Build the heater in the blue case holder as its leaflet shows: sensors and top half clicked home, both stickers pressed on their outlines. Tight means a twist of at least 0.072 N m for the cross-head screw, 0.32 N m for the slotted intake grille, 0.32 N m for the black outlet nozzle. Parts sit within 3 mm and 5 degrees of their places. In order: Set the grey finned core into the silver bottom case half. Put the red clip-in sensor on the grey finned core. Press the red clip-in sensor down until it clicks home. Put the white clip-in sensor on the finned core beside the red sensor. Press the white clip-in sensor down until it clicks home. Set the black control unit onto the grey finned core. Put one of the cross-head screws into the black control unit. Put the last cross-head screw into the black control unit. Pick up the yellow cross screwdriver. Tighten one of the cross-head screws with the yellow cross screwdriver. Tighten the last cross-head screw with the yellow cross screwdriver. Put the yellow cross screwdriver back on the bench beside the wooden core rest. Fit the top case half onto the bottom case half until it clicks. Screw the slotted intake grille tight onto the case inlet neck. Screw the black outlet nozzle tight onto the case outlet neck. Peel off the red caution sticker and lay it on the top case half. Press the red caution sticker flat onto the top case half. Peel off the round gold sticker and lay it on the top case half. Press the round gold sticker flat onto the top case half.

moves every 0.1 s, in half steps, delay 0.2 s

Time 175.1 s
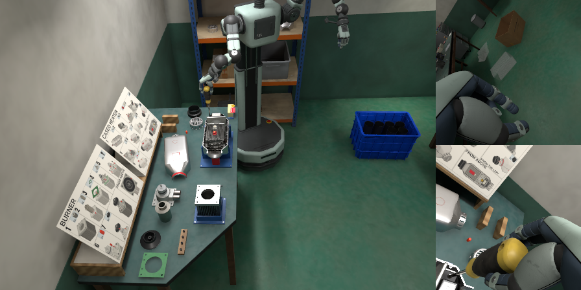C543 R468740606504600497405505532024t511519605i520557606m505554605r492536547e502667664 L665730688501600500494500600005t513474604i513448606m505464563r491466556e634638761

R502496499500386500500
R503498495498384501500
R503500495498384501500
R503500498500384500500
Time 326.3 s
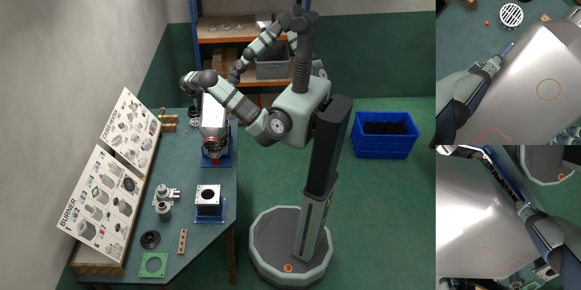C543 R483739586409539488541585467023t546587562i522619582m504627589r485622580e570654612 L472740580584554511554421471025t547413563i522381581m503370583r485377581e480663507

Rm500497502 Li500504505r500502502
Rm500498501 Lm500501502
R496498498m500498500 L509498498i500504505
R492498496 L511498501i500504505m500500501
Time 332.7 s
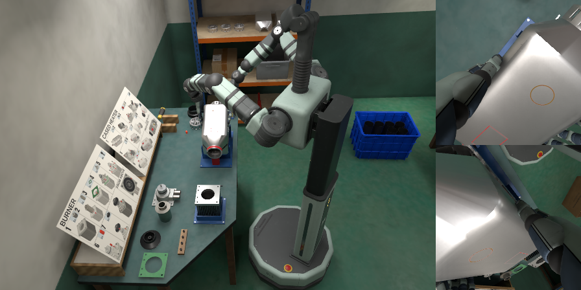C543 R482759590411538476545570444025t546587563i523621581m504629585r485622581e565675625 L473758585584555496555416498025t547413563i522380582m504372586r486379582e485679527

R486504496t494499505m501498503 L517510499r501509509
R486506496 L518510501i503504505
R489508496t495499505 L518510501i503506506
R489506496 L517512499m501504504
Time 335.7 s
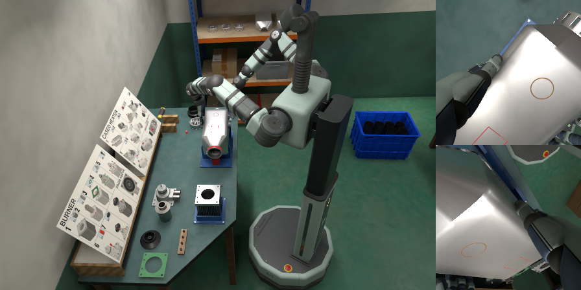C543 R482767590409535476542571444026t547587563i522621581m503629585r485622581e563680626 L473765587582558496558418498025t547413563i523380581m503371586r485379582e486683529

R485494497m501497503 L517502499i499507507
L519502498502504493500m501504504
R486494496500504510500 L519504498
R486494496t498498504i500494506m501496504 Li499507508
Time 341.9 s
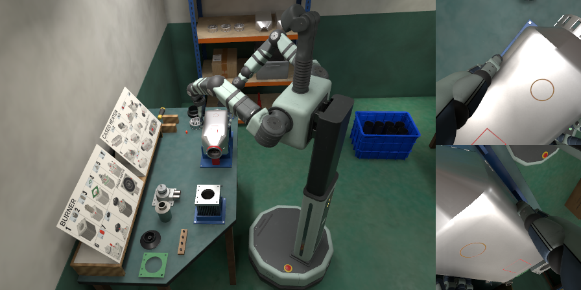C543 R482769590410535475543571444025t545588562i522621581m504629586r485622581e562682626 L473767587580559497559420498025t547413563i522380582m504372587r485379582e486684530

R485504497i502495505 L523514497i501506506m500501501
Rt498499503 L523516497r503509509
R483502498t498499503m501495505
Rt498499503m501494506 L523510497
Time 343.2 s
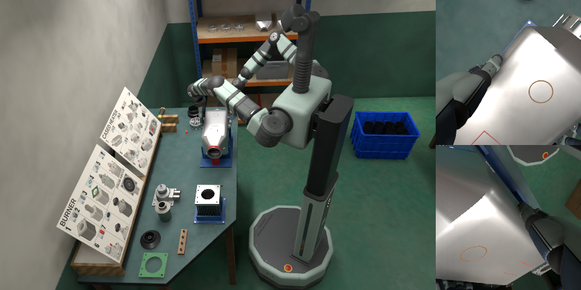C543 R481770589410536475544571444024t542589562i522621581m504629585r485622581e561683626 L474768588580560496560420498026t547413563i521379581m503371585r485377581e486685531

R478504492r500499502 L526518500m501503503
R479508493m500496505 L526520497
R478508495i501495505 L526522497i503508508r503512512
R479508496t498498504i501496505r501500500 L526522497m501504504
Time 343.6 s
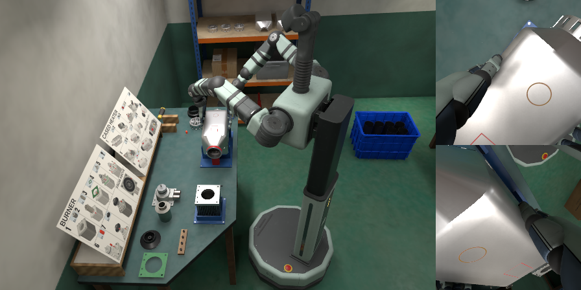C543 R481771589410536475544571445023t541589562i523621581m504629585r485622582e560683625 L474769588580561497560420498026t547413563i521379581m503371585r484377581e486686531

R479508496i501495505 L528520496i502508508r503512511
Ri500494506 L526518495i502509508
R478510495i500494507 L528518496t500500499m501504505r503513512
R478510495t499498504i500494506r500499501 L526518497i501509509
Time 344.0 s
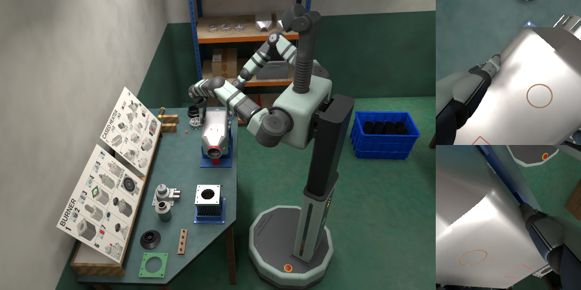C543 R481772589410537475544571445023t540589562i523621581m503629585r485622581e559684625 L474770588579561497561421498025t547413563i523379581m504371585r485378581e486687532

Ri501495505r500499500 Lt499499500i501507508
Rt500498504i501494506 Lt501500500m500503504
R478508495i501495505 Li501508509r502513512
Lt499500501
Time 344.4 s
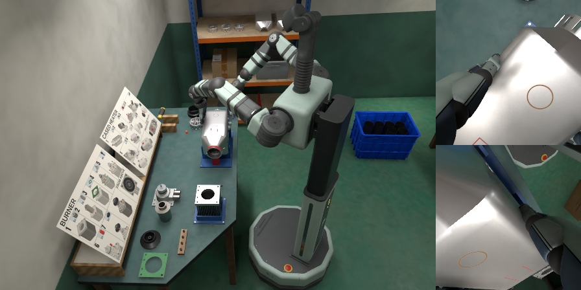C543 R481772589411538475545570445023t539589563i522620582m503628586r485621582e559684625 L474771588579561497561421498025t547413562i523379581m504371586r486378581e486687532

Ri501495504m502497503r500500501 Li500508508m500502502
R477500493i502495504 L526508495m500502502
R475492491t501498503i502495504 L525500493t500500501r501513512
R474486490i501496503 L524494491m500503503
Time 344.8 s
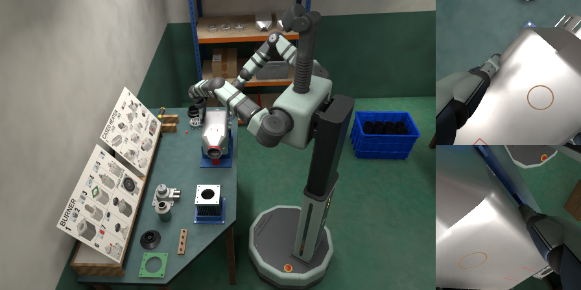C543 R481772589411538475545570445022t539589563i522620582m503628586r485622582e559684625 L474771588579561497561421498025t547413562i524379581m504371586r486378582e486687532

R473484488i501496503 L523494490t499500501i499508508r501513512
R474490490t500498503i500496502m501497503 L524500491t498499500
R475494491t500498503i499497502m500497503r499500500 L525504493t500500499i498509508m499503504
R477496493i499497501 L526506495t501500500r500514513
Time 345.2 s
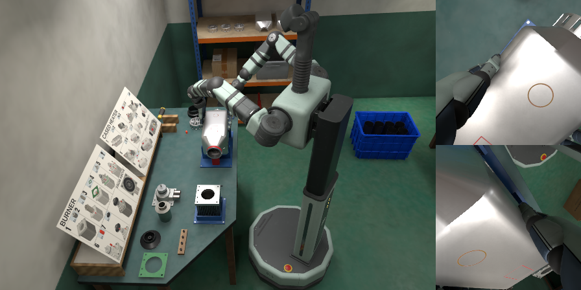C543 R481772588411537475545570445023t541589562i524621581m505629585r486622581e560683625 L474770588581559496559419497026t547413563i524379580m504371585r486378581e485686531

Ri498496502 Lt500501500i498510509m499504504
Rt499497505i498495504m499496505 Lt500500501
Ri498496504m498496505 Lt499500501i498509509m499504504
R479498493i498496504 L523504494r500515514
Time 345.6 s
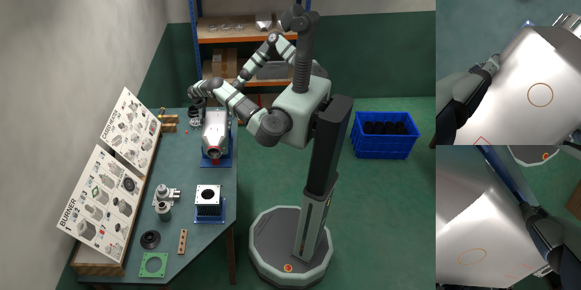C543 R481772588410537475544571445023t541589561i524620579m505630584r485623581e559683625 L474770588581559496559419497026t547413562i523379580m504371585r486377581e486686531

R487496493t499497506i498496505m498495505 L515504493
R497496492t498497506r500498501 L506504495i498509509m499504505
R507492492m498495505r500498501 L496498495i498509509
R514482492i498497504r500500501 L492488496r500513511
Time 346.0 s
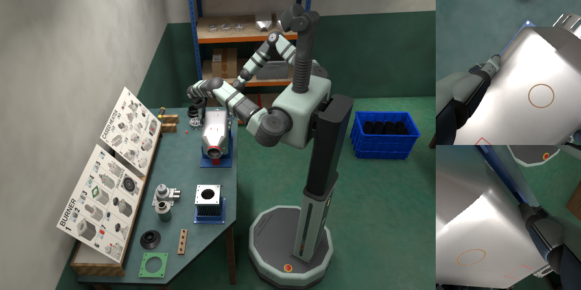C543 R482771588410536476543572445023t541588563i523619581m504628586r485622582e560683625 L473770588581558496558419497023t546413563i523381583m503372587r485380584e485688531

R515458493i498497504m498497504 L492464496t501500499i498505505m500499498r500510508
R515438496r500501500 L493440495i499504504m501497497r500507505
R513422494t505501498i501501500m500500501r500500499 L499420496i500499499m501497496
R509416495t506501497i501502498m501503496r500501498 L502414496i501494495r500501501
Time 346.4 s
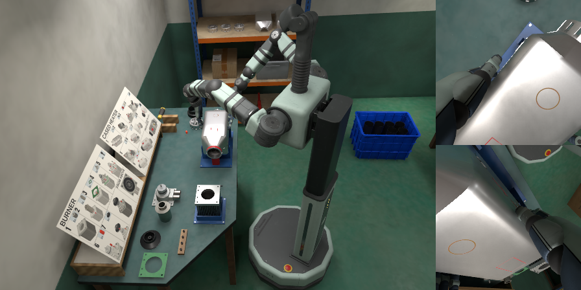C543 R484764587408532476540573444022t539586567i521616585m502625590r485622582e566678627 L469764588583556495556417497020t547413562i521388590m503373588r485388591e485686530

R505422496t506501496i501503497m501503497r500500499 L498422497i501493494r500494495
R502438499i501503497m501503496 L495438497i501495494r500491493
R499466498t500501499r500500501 L498466497m500501500r500492493
L500488497i501498497r500494494
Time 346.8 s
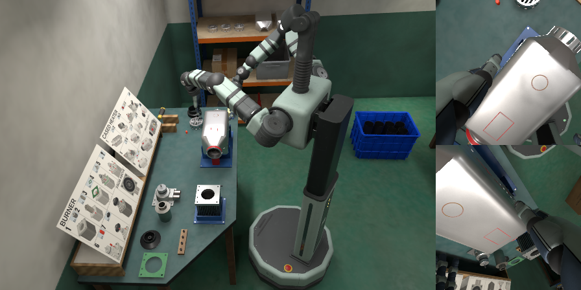C543 R485747587408532476539573444023t546587563i522619582m503627588r485622581e573669625 L469747588583556496556417497023t547413562i522381584m504373589r485384588e486678528

R500498497 L500498497i501498497m500497496
Rt497501500r500500499
Lr500499499
hold
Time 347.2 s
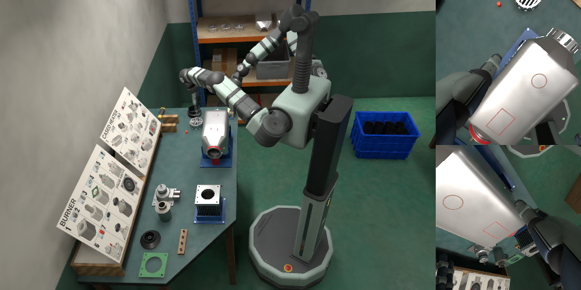C543 R485746587408532476540573444023t545588563i523621581m504627588r485622582e574668625 L469746588583555495555417497022t547413562i522382584m504375590r485379583e486678528

Rt502500500r500501499 L502498493
R501500494t503499500r500502498 Lr500500499
Rt501500500r500501498 L501500494r500501500
Rt498501500r500502498
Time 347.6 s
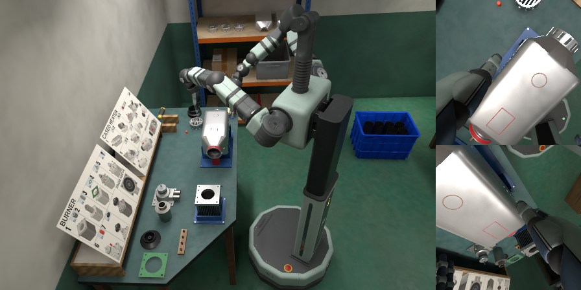C543 R485746587408532476540573444023t546588563i523621581m504627588r485622583e574668625 L469746588583555495555417497022t547413562i522382584m504374589r485378582e486678528

Rt499500500r500500499
Lr500499500
Rt504498500i500499501m500502497r500499501 Lm500501500
Rt521482508i498497503m500501498 Lm500497496
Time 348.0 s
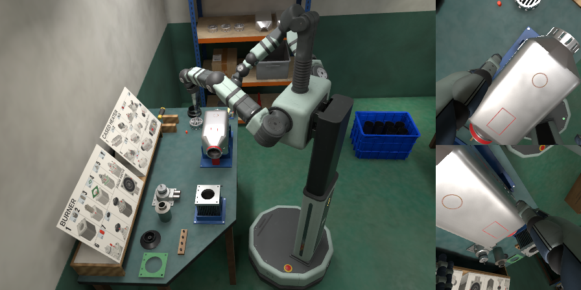C543 R485746587408532476540573444023t545588563i523621581m504627588r485622581e574668625 L469746588583555495555417497022t547413562i522382584m504374589r485378582e486678527

Rt526454522i497494506m500494502r502497503 Lr500500499
Rt507426532i496492507m500487504r503495503 Lr500499498
R500498497t469412525i497493505m500487501r504491505 Lm500497496
Rt445425506m500492498r503495502 Lr500499499
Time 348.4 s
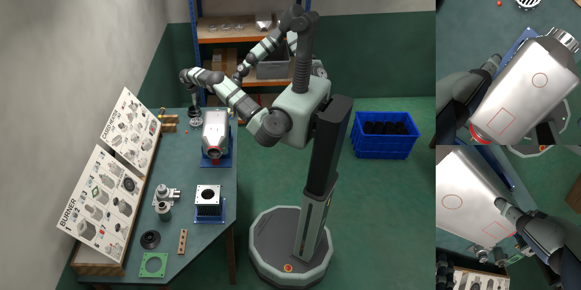C543 R485746587408532476540573444058t569546585i520615587m504619593r487618584e574668625 L469746588583555495555417497022t547413562i522382584m504374589r485379583e486678527

Rt456454494i499498501m500497498r501496502 Lm500501500
Rt476478490 Lm500497497r500499498
Lr500498498
Rt496497496r500499500
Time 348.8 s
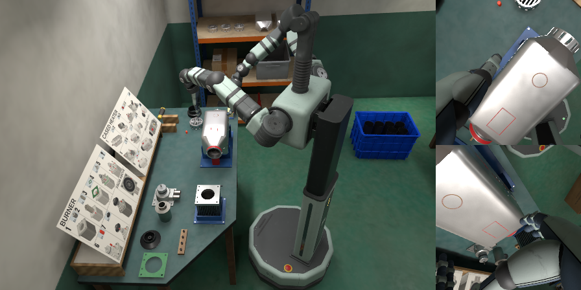C543 R485746587408532476540573444081t517472593i518610589m504611591r489612588e574668625 L469746588583555495555417497022t547413562i522382584m504375590r485378583e486678528

Rt497499498 Lm500500499r500499498
Rt499500499 Lm500500499r500499498 B501498501
Lm500500499 B506493503
Lm500497496r500498498 B513486507
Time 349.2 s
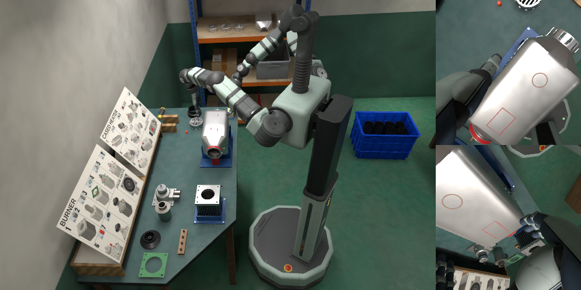C543 R485746587408532476540573444081t513469589i518610590m504611591r489611588e574668625 L469746588583555496555417497022t547413562i522382584m504374589r485379583e486678528

Lm500497496 B520478511
R499502508498500501500 Lr500499498 B526471515
R501502507 Lr500499498 B531465518
Lr500500499 B536460520
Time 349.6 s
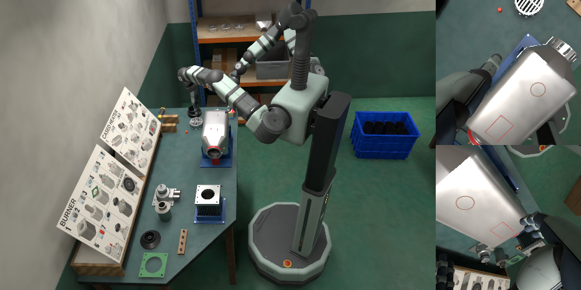C543 R481746595409532473541573445081t513469589i518610590m504611591r489611588e568668637 L465746595583555498555417499023t547413562i522381584m504374589r485378582e484678537

Lr499500500 B540455522
Lr500500501 B543452524
B545450525
B546450526
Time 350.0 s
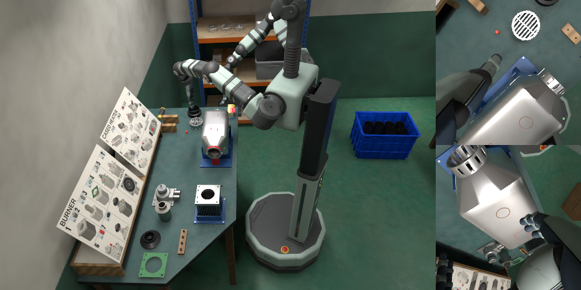C543 R473746614411531467544573448081t513469589i518610590m504611591r489611588e557668661 L457746613583555504555417502023t547413562i522381584m504374589r485378581e480678555

Lr500500499 B546450526
B545451525
Lr500499498 B542453523
Li500498497r500499499 B538458521
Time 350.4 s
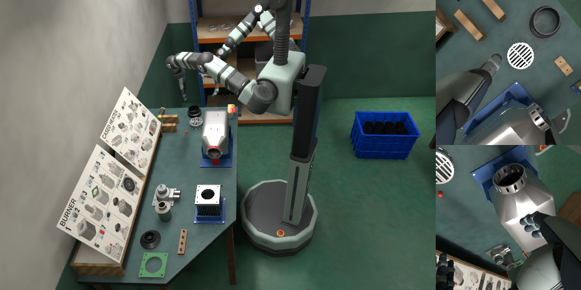C543 R461746635414531460548573451081t513469589i518610590m504611591r489611588e542668688 L445746633583555510555417507023t547413562i522381584m504374589r485379583e473678577

Lr500498498 B534462519
Lm500501500r500499498 B529467517
L504498492m500497496r500498498 B523474514
Lr500500499 B517481510
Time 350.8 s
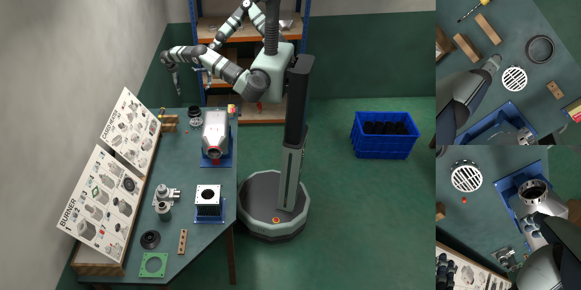C543 R452746651416531455551573454081t513469589i518610590m504611591r489611588e529668708 L436746648582555515554417510022t547413562i522381584m504375590r485378582e466677592

B511488506
Lm500497496r500501501
hold
Lm500501500
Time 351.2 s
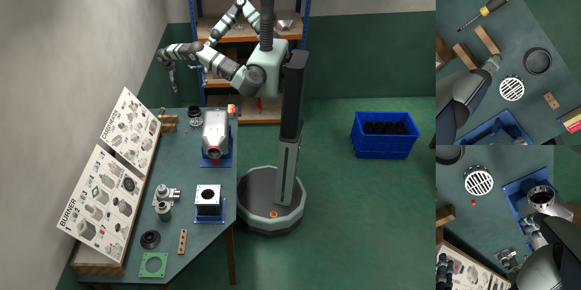C543 R448746656417531454552573455081t513469589i518610590m504611591r489611588e524668714 L432746652582555517554417511023t547413562i522381584m504374589r485378582e464677598

Lm500497497
hold
hold
Lm500500499
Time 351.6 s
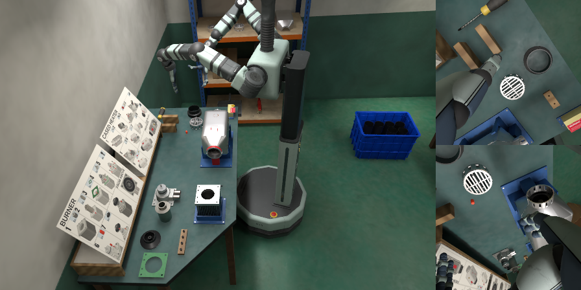C543 R448746655417531454552573456081t513469589i518610590m504611591r489611588e524668714 L433746651582555517554417511023t547413562i522381584m504373588r485379582e464678598

Lm500500499
Lm500500499
Lm500497496
R500500497501496502500t499502502i500498502m500497502r500498502 L501498489500502503500m500497496
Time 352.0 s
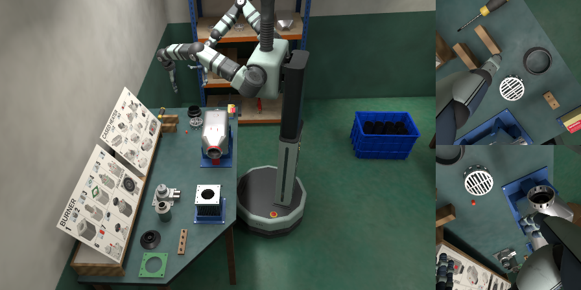C543 R448746655417531454552573455081t513469589i518610590m504611591r489611588e524668714 L432746652582555517554417511022t547413562i522381584m504374590r485379582e464677598

R500510497506484511500t499504505i500494505m500494504r500494505 L497490461503510513500
R499518496513472520500i500495504m500494504r500495504 L493482427507520525500
R498522491518462529500t500503503i500495504m500495504r500495504 L492474397509526534500
R498526488520456532500i500495504m500496504r500495504 L492470381508530539500
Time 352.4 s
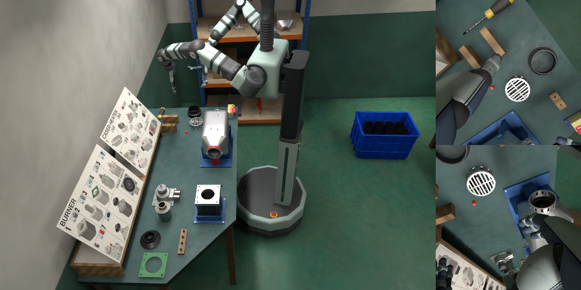C543 R448748655420527446551579465081t512472593i518606593m504606595r489606592e523669714 L431745644577563512563422505023t547413562i522381584m504374589r485379582e466668593

R498528491520452535500t500502501m500496503 L492468377507532541500
R497528492520452535500t500503502i500497502 L493470378508532539500
R495528494520452535500t500504503 L491472379508532539500
R494528492522452534500t500502501 L491474379508532539500
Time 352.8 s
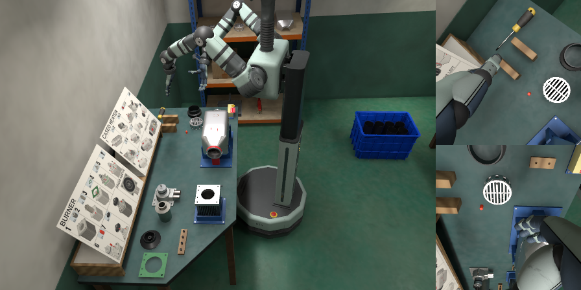C543 R447754652437518424536593493081t512475595i517601597m504601598r489602595e517672711 L429739618557582501581444483023t547413562i522381584m504374589r485379582e477649580

R494526492522454534500t500507503i500494502m500497501 L491474379508532539500
R495526491520454535500t500501500i501500500m499500500 L493472378508532539500
R497526490520452535500t500500501i500502499m500501500 L494472380507532541500
R495524491522452534500t500498500i500503499 L495474384508530539500
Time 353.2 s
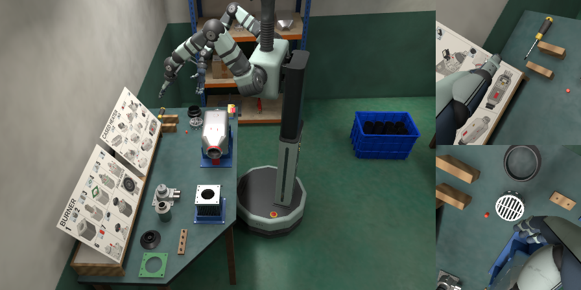C543 R447760650463518409509598516081t512480597i518597599m503599599r489601595e511674706 L425734593529596497587472460023t547413562i522381584m504374589r485379582e488639564

R495524491522454534500 L495478397507528535500
R494524489520452535500 L495482417504522528500e522502437
R494524489520452535500 L500490454502512516500e509502473
R495524491520452535500 Le499502496
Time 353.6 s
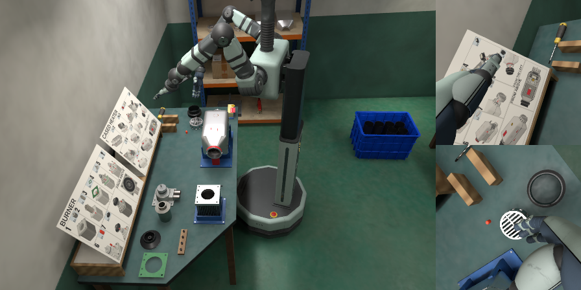C543 R446766648491527404476593528081t512479598i518600598m504601599r489601595e504676699 L423729570502600500582498443023t547413562i522381584m504374589r485379582e496637546

R497524492520454535500
R497524492520454535500
R498522488522452534500
R497522487522452534500
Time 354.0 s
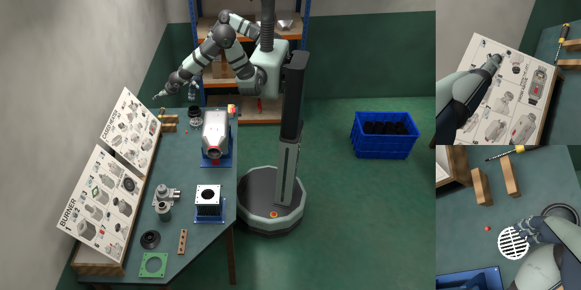C543 R446772646516542411443578526081t512479598i518600598m504601599r489601595e499678692 L423729569500600500581500441023t547413562i522381584m504374589r485379582e497637545

R498522484520454535500
R499524486520454535500
R498524488522452534500
R498522488522452534500
